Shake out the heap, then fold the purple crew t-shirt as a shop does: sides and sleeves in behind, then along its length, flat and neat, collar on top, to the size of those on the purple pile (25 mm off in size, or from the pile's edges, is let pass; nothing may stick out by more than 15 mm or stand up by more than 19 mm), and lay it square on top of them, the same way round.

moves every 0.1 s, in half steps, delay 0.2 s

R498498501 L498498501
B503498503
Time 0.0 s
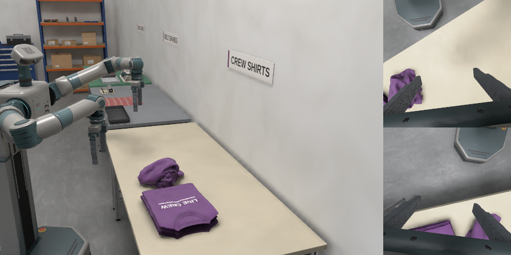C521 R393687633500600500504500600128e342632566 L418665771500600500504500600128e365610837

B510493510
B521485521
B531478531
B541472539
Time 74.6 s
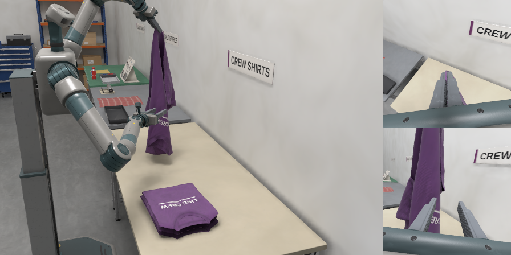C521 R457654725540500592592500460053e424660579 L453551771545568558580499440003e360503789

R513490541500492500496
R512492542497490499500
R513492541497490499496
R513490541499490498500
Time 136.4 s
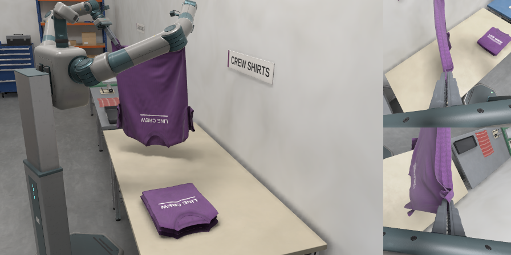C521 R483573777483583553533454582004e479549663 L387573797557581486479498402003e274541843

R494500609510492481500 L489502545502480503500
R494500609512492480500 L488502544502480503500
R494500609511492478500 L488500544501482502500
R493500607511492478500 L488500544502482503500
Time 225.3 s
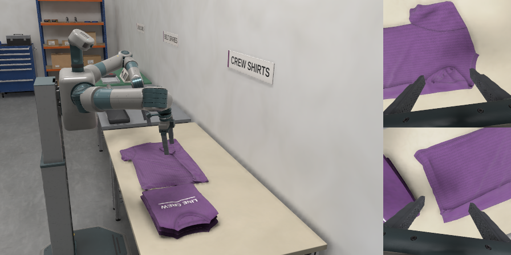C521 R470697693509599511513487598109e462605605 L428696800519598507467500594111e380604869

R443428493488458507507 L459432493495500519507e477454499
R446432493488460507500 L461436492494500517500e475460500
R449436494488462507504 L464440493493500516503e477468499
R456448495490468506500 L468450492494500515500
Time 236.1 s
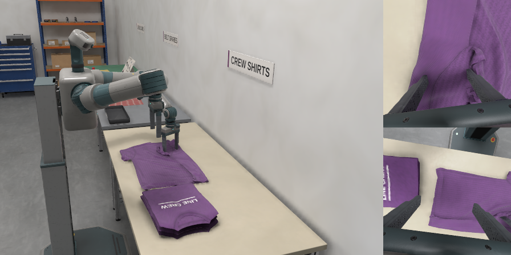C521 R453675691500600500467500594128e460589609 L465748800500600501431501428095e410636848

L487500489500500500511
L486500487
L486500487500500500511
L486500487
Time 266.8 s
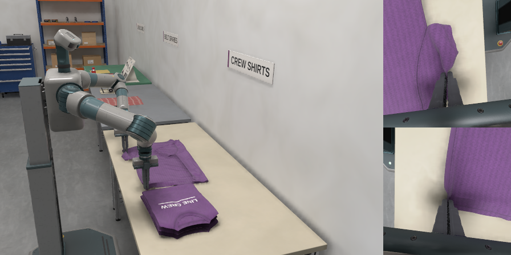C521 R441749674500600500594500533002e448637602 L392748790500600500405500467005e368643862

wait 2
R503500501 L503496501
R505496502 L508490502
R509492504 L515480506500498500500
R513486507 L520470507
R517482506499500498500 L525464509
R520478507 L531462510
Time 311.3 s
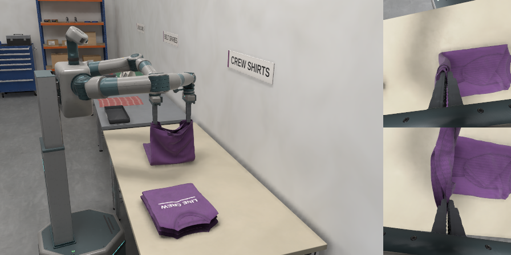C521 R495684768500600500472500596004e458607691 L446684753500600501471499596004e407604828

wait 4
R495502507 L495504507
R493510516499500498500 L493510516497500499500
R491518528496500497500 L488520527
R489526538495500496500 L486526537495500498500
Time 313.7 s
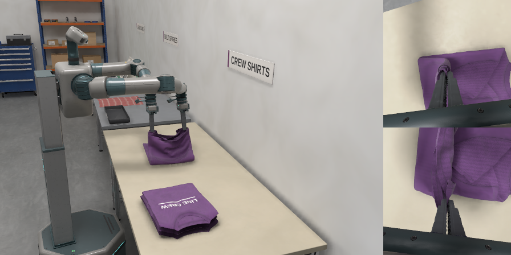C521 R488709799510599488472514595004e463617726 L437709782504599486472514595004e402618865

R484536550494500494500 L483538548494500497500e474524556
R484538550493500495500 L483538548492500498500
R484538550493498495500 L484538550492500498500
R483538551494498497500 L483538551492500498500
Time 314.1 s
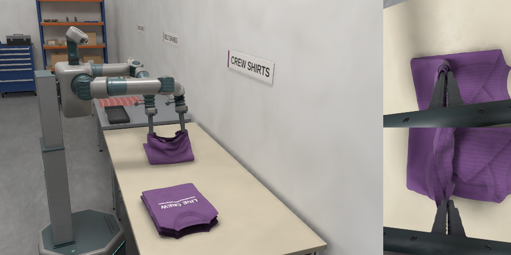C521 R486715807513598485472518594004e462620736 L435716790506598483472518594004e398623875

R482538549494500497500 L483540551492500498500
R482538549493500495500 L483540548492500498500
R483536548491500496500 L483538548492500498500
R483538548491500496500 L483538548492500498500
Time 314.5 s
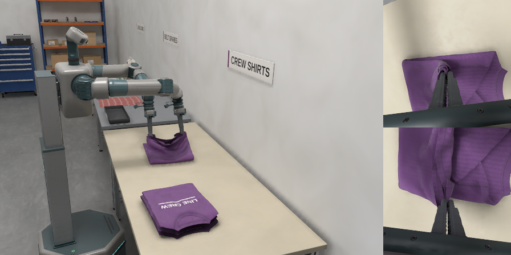C521 R484722815515597481472523593004e459625748 L433722798507597478472523593004e393627884

R483538548494500497500 L482540546492500498500
R483538548493500495500 L485540547492500498500
R482538546493498495500 L484540545492500498500
R482538546493498495500 L485538547492500498500
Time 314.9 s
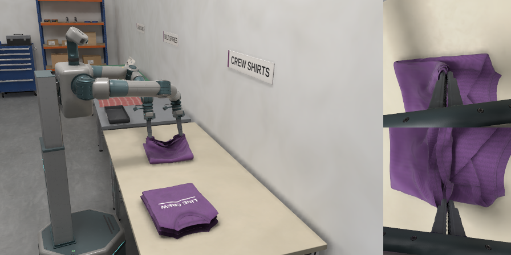C521 R482728823517596476473528592004e455631760 L430729806508596473473528592004e387633892

R482538546494498497500 L483538548492500498500
R485538547494500497500 L483538548492500498500
R484536545494500497500 L484536545492500498500
R487532542493500495500 L487534542494500497500e460524531
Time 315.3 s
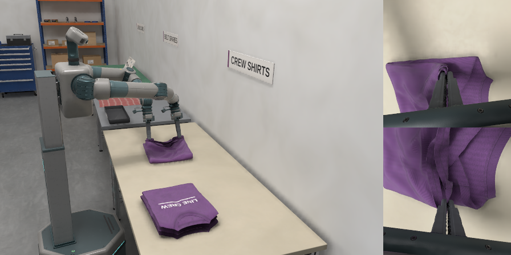C521 R479735831519594472473532591004e449637771 L428735814509595469473533591004e380638900

R487526535 L489528534494500497500e466518526
R490520526495500496500 L491522525
L493514516
hold
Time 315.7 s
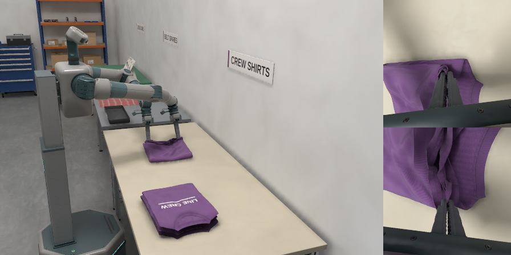C521 R477741838520593468474536589004e440644783 L426741821510593465474537589004e373642905

R499500498
hold
hold
L499498498
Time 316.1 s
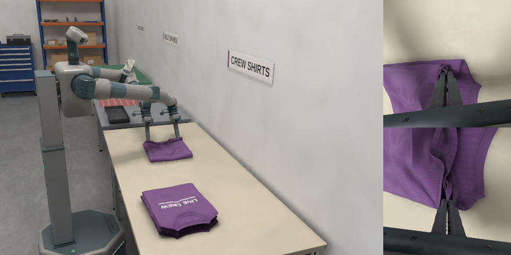C521 R477742839521592467474538589004e437646787 L426742822511593464474537589004e371643907

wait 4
R495498498 L497498499
R492498502 L494498501
R487498505 L491498505
R485498506 L488498507
R485498506 L488500507
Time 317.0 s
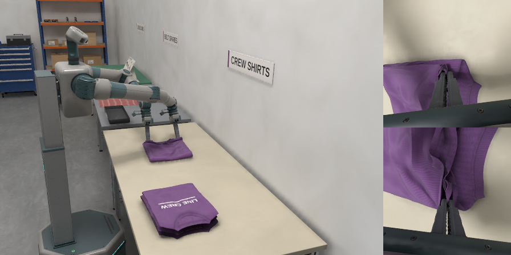C521 R477742839521592467474537589004e437646787 L425742823511593464474537589004e371643907

R487500505 L491500505
L494500501
hold
hold
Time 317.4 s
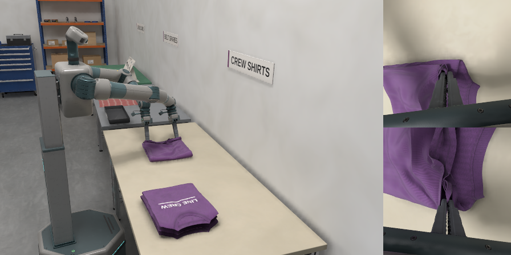C521 R475742841521592467474538589004e436646788 L424742824511593464474537589004e369643908

hold
R497496499 L497496499
R497494502500500500509 L495496503500500500508
R496494505 L494496506
R494494506500500500507 L495496507500500500507
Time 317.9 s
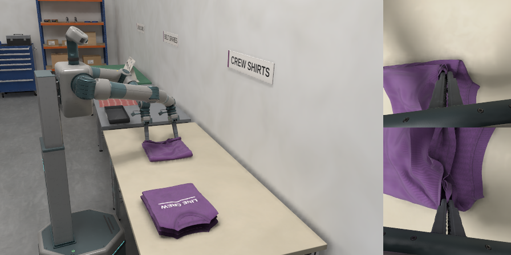C521 R474742841521592467474538589004e435647788 L424742824511593464474537589004e369643909

R496494505 L495496507
R496494505 L497496506
hold
hold
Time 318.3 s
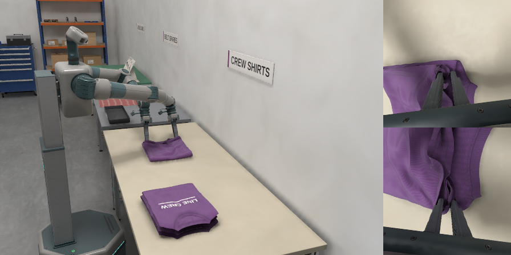C521 R474742843521592467474538589019e434647790 L423742826511593464474538589019e368643910

hold
R498498497
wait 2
R496496505 L497498506
R493494516 L493496516
R488490527 L489494529
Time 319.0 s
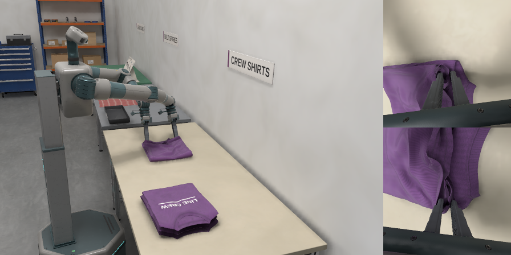C521 R474742843521592467474538589019e433647790 L423742826511593464474537589019e367643910

R484486534501500502500 L485490536
R482478533504500503500 L484480537503500501500
R482470526508500502500 L484470532507500501500
R484458516511498503500 L485458522513500502500
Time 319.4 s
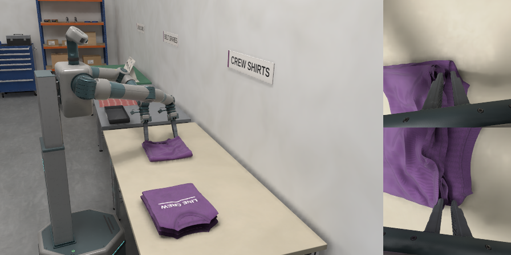C521 R472740848520592467474537589019e428648795 L421741831511593464474537589019e364642912

R485450506515498503500 L487450514516500505500e512448500
R488446495516500505500 L489446504517500506500
R488448486517500506500 L491446496517500506500
R493452474516500507500 L493452488515500506500
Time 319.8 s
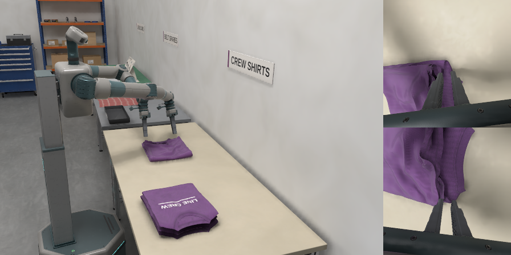C521 R470734852519594473473532591019e431643794 L419735835510595470473532591019e362637915

R496456463516500507500 L497458479514500504500
R500462454514500508500 L500464470514500504500
R500466450514500508500 L501466465515500506500
R501466444513502507500 L503468464515500506500
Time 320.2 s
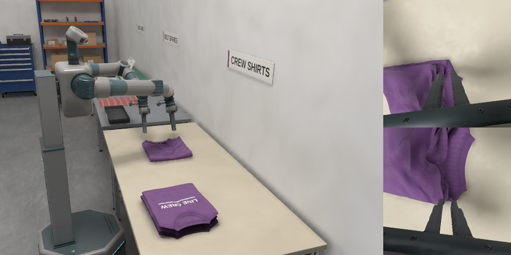C521 R469727848516597482472522593019e443635782 L418727834507597478472523593019e367629912

R501466444513502507500 L505466463515500506500
R501466444513500507500 L503468464514500504500
R502468446513500507500 L503466464514500504500
R502468446513500507500 L503468464514500504500
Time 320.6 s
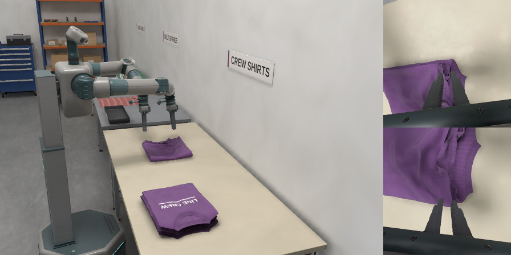C521 R469722840513599489472514595019e452629768 L419722828504599486472515595019e375624906

R500468447513500507500 L503468464514500504500
R501468449511500508500 L504470466514500504500
R501472452511500508500 L502470467513500502500
R501476461508500507500 L501476472511500503500
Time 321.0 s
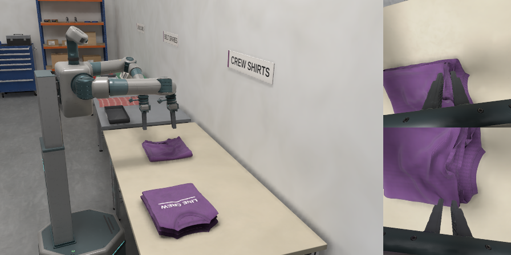C521 R470717831510599496471506595019e458626754 L420717823502600493471507596019e382619899

R499480469507502505500 L500480479508500502500
R499486482 L500488488
hold
R498496497500500500500
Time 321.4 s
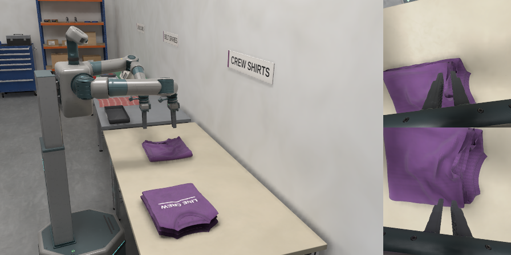C521 R470713825506600502471500596019e461624743 L420713818501600499471501596019e387615892

hold
R497498499 L497498499
hold
hold
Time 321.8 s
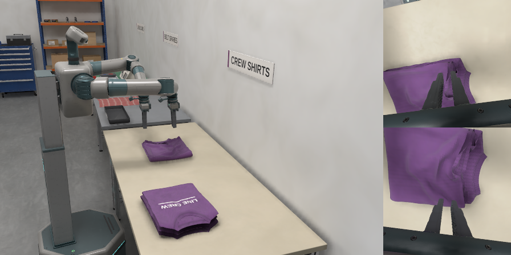C521 R470713824506600502471500596019e461623741 L420713818500600500471500596019e388615890

L497498499
R497498502 L496498500
hold
R497498502
L498498501
Le500496500
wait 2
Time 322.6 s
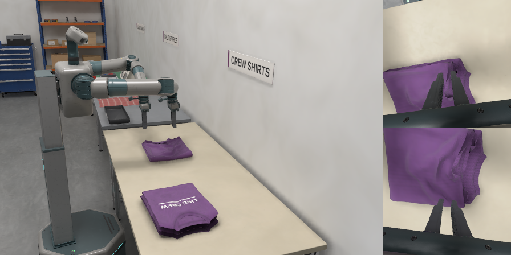C521 R470713825506600502471500596019e461623741 L420713818500600500471500596019e388615891

R495506507 L498504501500500500503
R493512516500500500496 L499512503500500500509
R489522529 L499522507
R486530537500500500496 L501530511500500500506
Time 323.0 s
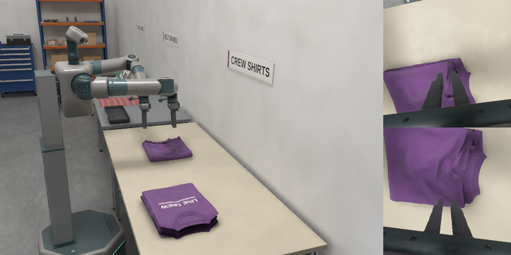C521 R470713825506600502471500596019e461623741 L420713818500600499471501596022e388614890

R484538545 L501536511
R483542548 L502540512502500499506
R483542551501500497500e480526559 L502542512
R483544551501500497496 L502544512502500499506
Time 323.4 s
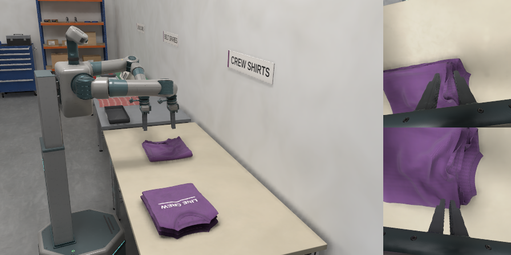C521 R468718830506600502471500596011e459627747 L421718820500600499471500596034e388617891

R482542554 L502544512
R484544553502500499495 L502542512500500500507
R483544551 L502542512
R483546548 L501544511
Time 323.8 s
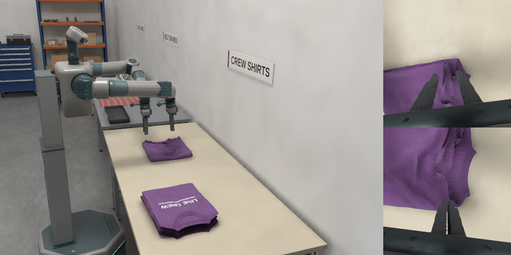C521 R466725839506600502471500596004e456631757 L421725822500600500471500596046e388622891

R486550540 L500546509
R488556532 L501550506
R493558520 L500550504
R494558515 L499550503e502532495
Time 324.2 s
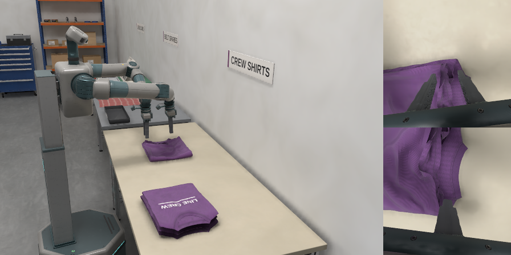C521 R464733847506600502471500596000e452637765 L422732824500600500471500596053e388627891

R498548508 L498544501
R497540504 L500534500
R498522501 L499520498
hold
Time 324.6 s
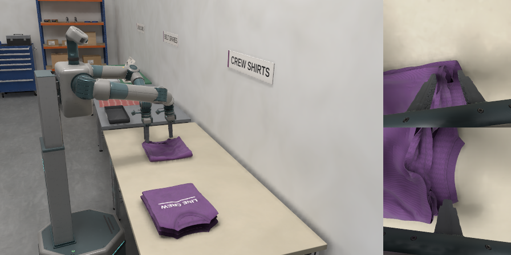C521 R463743850506600502471500596000e449644770 L422741825500600500471500596053e388633891

hold
hold
hold
hold
R499500498
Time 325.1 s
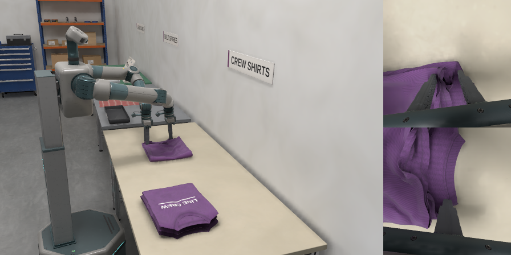C521 R463746851506600502471499596000e448646770 L422743825500600500471500596053e388634890

hold
R499502498
R499502498
R499504498
hold
R497502499
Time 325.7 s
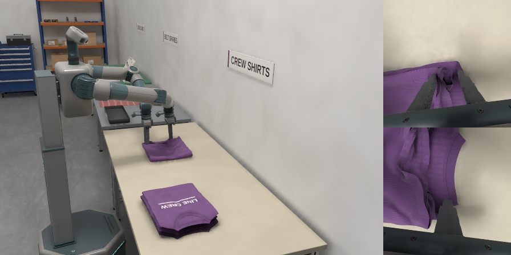C521 R463746851506600502471499596000e448646770 L422743825500600500471500596053e388634890

R497502499
hold
hold
hold
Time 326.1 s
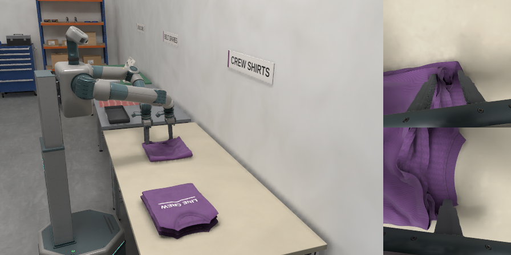C521 R463747851506600502471499596000e447647771 L422743825500600500471500596053e388634890

hold
L497498499500500500488
R499500498
R499502498
hold
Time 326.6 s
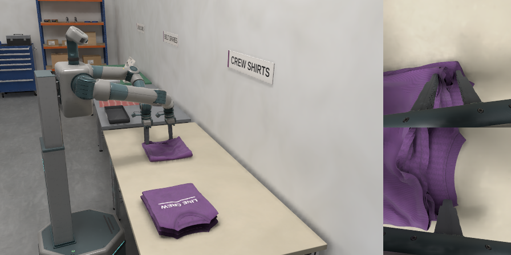C521 R463747851506600502471499596000e447647771 L422743825500600500471500596041e388634890

L499500498500500500486
hold
R498500497
L499498498
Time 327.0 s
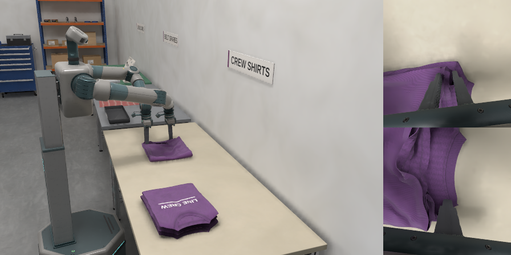C521 R463748851506600502471499596000e447648771 L422743825500600500471500596027e388634890

L499498498500500500490
R499500498 L499498498500500500490
L497498499500500500495
L497498499
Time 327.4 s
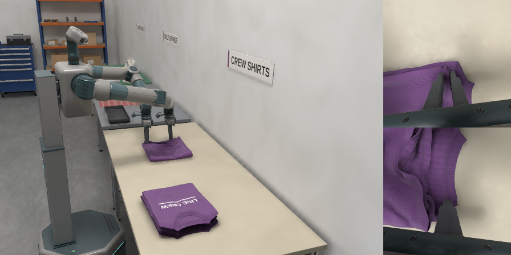C521 R463748851506600502471499596000e447648771 L422743825500600500471500596017e388635890

R497500499
hold
L499498498502500499494
R499500498 L499498498502500499494
hold
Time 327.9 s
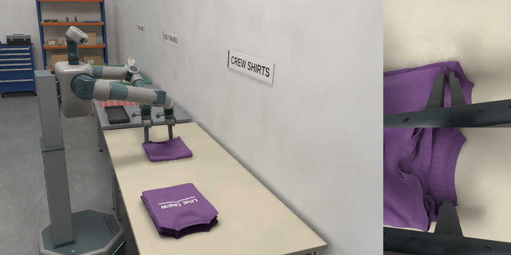C521 R463748851506600502471499596000e447648771 L422743825500600500471500596012e388635890

R499502498
hold
hold
R499500498
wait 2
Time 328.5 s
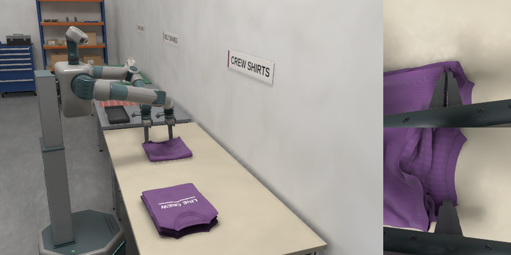C521 R463748851506600502471499596000e447648771 L422743824500600500471500596004e388634890

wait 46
L498498501495500498500
L497498502486500496500
L495498503477500492500
L493498504469500490500
L492498502465502490500
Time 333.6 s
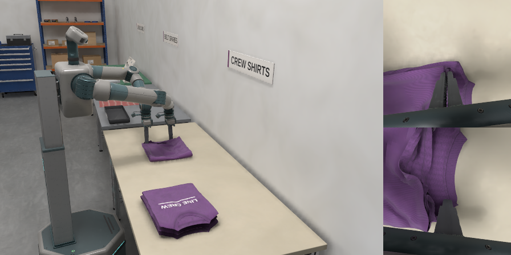C521 R463748851506600503471499596000e447648771 L422743825501600497471504596004e387635892

L492498502460500490500
L493498504460500490500
L493496504459500488500
L492496502461500487500
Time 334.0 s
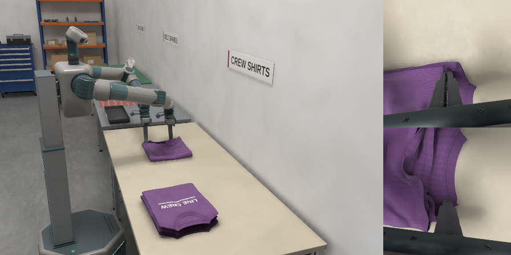C521 R463748851506600502471499596000e447648771 L421743825506597477473524593004e377638902

L492494502462500489500
L495494503467500491500
L497496502475500491500
L498496501
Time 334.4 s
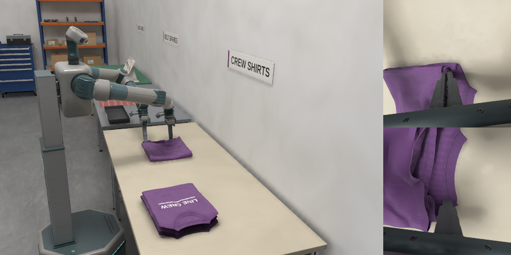C521 R463748851506600502471500596000e447648771 L420743826512589457475545586004e364644912

hold
hold
hold
hold
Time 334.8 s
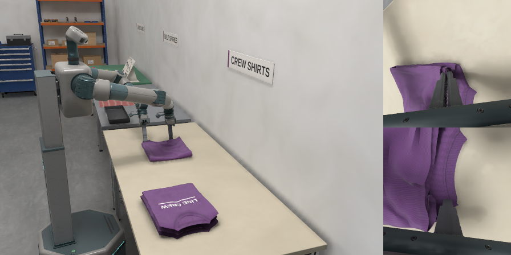C521 R463748851507600502471500596000e447648771 L420742827515585449476553581004e357648916

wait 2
L497498499
R498498497 L497496502500500500507e501492502
R498496497 L496496505
R499494498 L496496505500498500511
R499492498 L497496504
R499490498 L497494504
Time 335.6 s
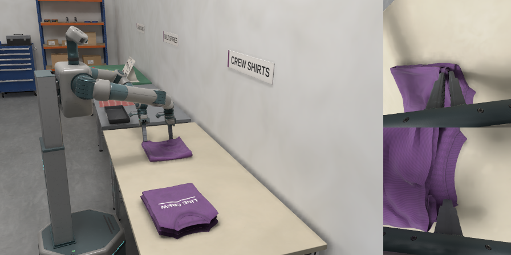C521 R463748851506600502471500596000e447648771 L420742827515585449476553581011e357647916

hold
hold
hold
R498498497
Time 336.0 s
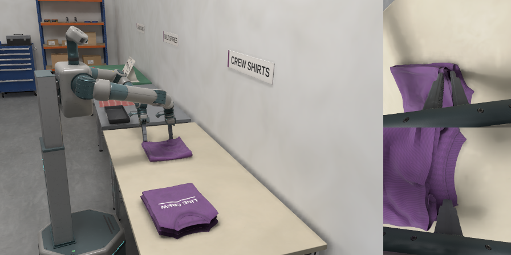C521 R463747851507600502471500596000e447647771 L419742828515585449476553581017e356646917

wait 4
R500496496
hold
hold
R498498497
hold
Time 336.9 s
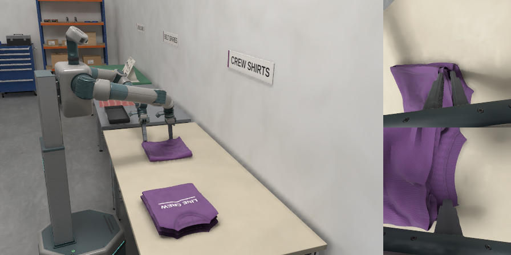C521 R463747850507600502471500596000e447647770 L419742828515585449476553581017e356646917

hold
R501492497500500500510 L498496501
R502484499 L494494506
R504472500 L493488513
R504464500500500500514 L491484517503500501510
R508458498 L490480515511500503500
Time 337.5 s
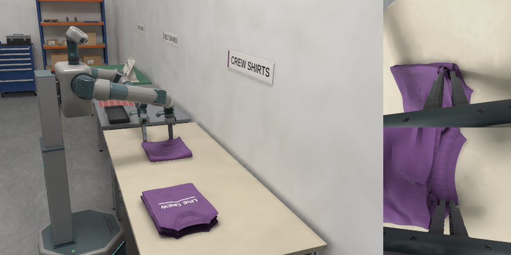C521 R463746851506600502471500596010e448647770 L419741829515585449475553581017e356646917

R510456497500498500516 L491478509519500505515
R512456493500496500500 L494476501528498509500
R516458491499494498516 L495474496534496511514
R515462489499494498500 L496474493536494512500
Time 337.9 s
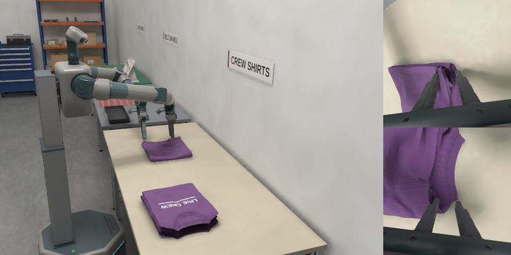C521 R465740851507600502471500596040e449643770 L418738832514588454475548584042e355642918

R517466489500494500510 L498476492536494512508
R518476488500496500500 L498484488538496511500
R519488485500498500508 L498494485539498513507
R520502482 L499504482536498512500e589474421
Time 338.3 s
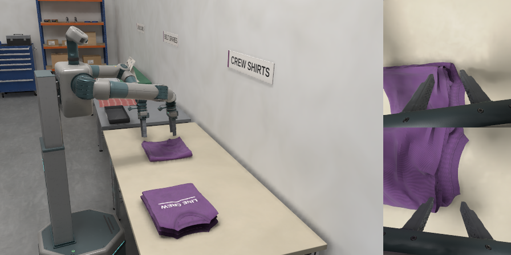C521 R467734850507600502468500595066e450639768 L417735831509596472469529591064e365635913

R520508482500500500504 L501510481534498511503
R516510484 L502510483528500509500
R511508487 L501508486523500508500
R507502492
